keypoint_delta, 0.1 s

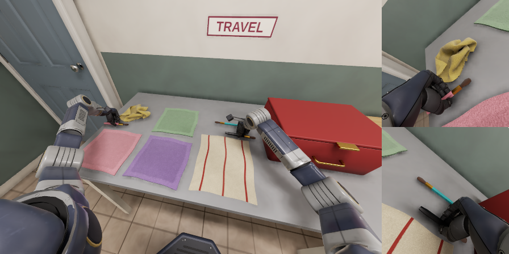R 274 521 506, -1 100 0, 23 0 97, 10, tips 15 33 124, 21 57 126, 4 58 124, -13 56 122, -28 54 109. L -468 521 601, 0 100 0, -15 0 -99, 10, tips 16 -33 124, 21 -58 126, 4 -58 124, -13 -56 122, -28 -55 109. Base. Head 12 43. Camera 1336, 0 68 73, 100 0 0

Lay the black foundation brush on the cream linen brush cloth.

R499494501503499508499500489t502518494i499490497m500497499r500496499l500500500 L500491501502501509499501489t501483494i500511496m500504499r500503499l500500500 B500500500
